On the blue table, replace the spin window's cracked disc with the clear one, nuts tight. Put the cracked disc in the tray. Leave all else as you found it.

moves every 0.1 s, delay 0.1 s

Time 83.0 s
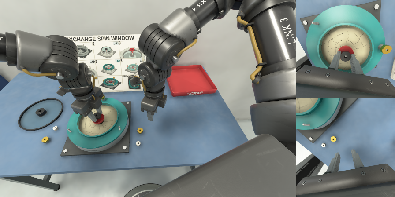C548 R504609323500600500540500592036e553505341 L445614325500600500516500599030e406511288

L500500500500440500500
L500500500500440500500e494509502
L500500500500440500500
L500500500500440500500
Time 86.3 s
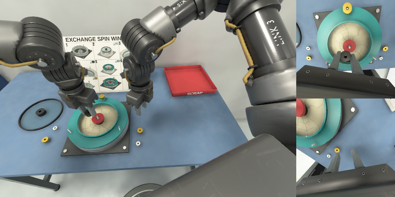C548 R488607331500600499554501584036e539507340 L437603319500600500593500463030e388513280

R450497524501514500500e459506491 L452501466499537501500
R450498525500513500500e458508490 L452508466499537501500
R451499526501513500500e459516492 L455515468500536500500
R451501525501513501500e459523493 L457524470500536500500
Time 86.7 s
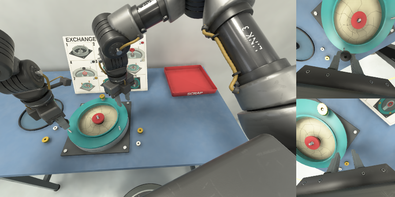C548 R468606341500600499569500572036e522511337 L418604306500600500562500422030e372514266

R453503523501513501500e458527491 L461531473500536500500
R457504522501513500500e459528488 L470536479500535501500
R464506518500512500500e461525485 L479539485500530501500
R475510513500508500500 L489536492500521501500
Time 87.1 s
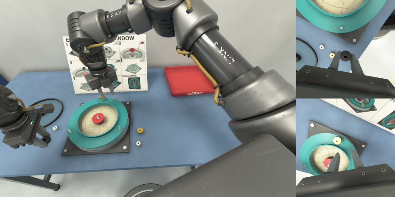C548 R450607350500600499581500558036e506522332 L404617296500600500518500402030e362523258

R484513510501505500500 L496530497500511500500
R493514505 L500521499500504500500
R498512502 L500515500
R500509500 L501510500
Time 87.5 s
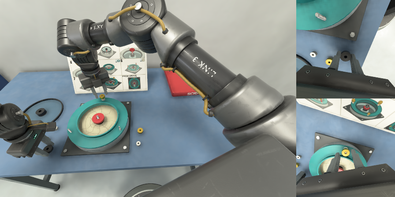C548 R444612354501600500585500553036e500527329 L401629294500600500503500400030e361530260

R500506500 L501506500
hold
L500501500
hold
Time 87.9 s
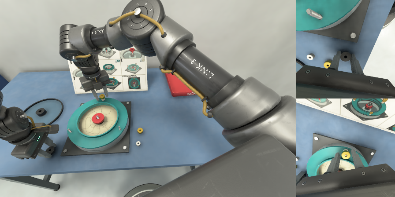C548 R443614354500600500585500553036e499528330 L401631294500600500503500400030e360532261

hold
L500501500500500500512
R501500500
hold
L500500500
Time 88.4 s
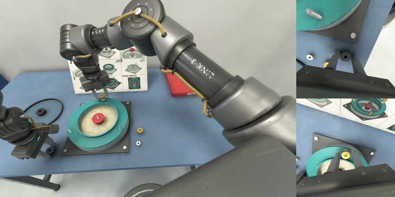C548 R444614354500600500585500553036e500528330 L401631294500600500503500400042e361532261

R500500500500500500464
hold
hold
hold
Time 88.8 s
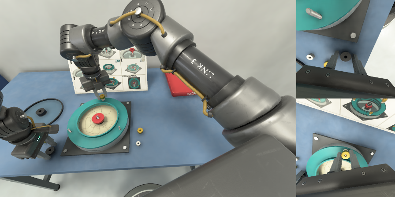C548 R444614354500600500585500553023e500528330 L401631294500600500503500400042e360532261

hold
hold
R500500500500488500500
R500500500500465500500e501498500
R500500500500447500500 L500496500
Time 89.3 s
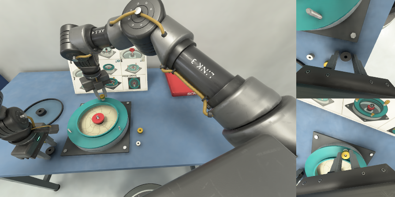C548 R444614354500600500572500569023e499528330 L401631294500600500503500400042e360532261

R500500500500441500500 L500490500
R500500500500440500500e500494497 L500484500500504500500
R501500500500441500500e500500500 L500481499500510500500
R501500500500440500500 L498479499500522500500
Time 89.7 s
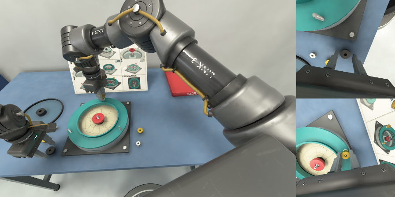C548 R444614354500600500498500600023e500526329 L401625294500600500497500400042e361528259

R501500500500440500500e499499499 L497478497500537500500e500482491
R500500500500440500500e499500499 L497479495500548500486e500482489
R500500500500441500500e499502500 L497480495500552500500e500482489
R500500500500440500500e498500499 L496480494500553500500
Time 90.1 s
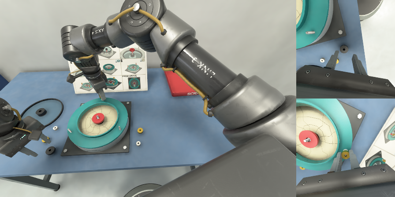C548 R444614354500600500424500565023e499525329 L400617292500600500441500419037e360521254

R500500500500440500500e499500500 L495480494500553500500
R500500500500440500500e500500500 L495482494500548500500
R500500500500441500500e500500500 L497486495500539500500
R500500500500440500500e501500500 L498491497500526500500
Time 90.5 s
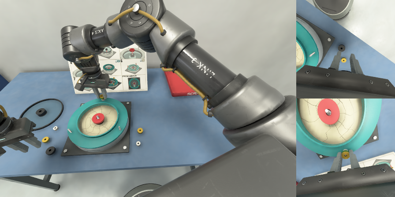C548 R444615354500600500401500488023e499526329 L398610290500600500404500473028e360516249

R500500500500440500500e500500500 L499496499500513500500
R500500500500441500500e500501500
R500500500500440500500e500498499 L500500500
R500500500500440500500e500500500
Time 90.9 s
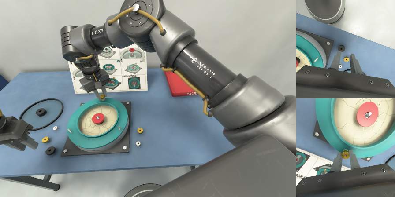C548 R444614354500600500443500418023e499525329 L398609290500600500401500484028e360515248

R500500500500440500500e501501501
R500500500500441500500e501500500
R500500500500441500500e501499500
R500500500500441500500e501499500
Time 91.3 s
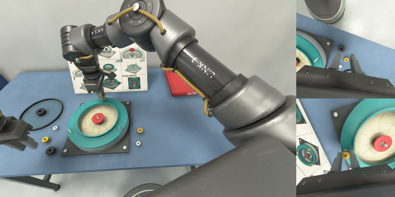C548 R444614354500600500523500403023e499525329 L398609290500600500401500484028e360515248

R500500500500441500500e500499500
R500500500500440500500
R500500500500439500500
R500500500500453500510
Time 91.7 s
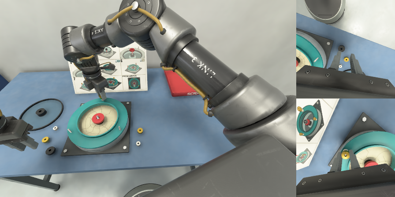C548 R443614354500600500588500452023e499523327 L398609290500600500401500484028e360515249

R500500500500475500509
hold
hold
R500500500500513500500
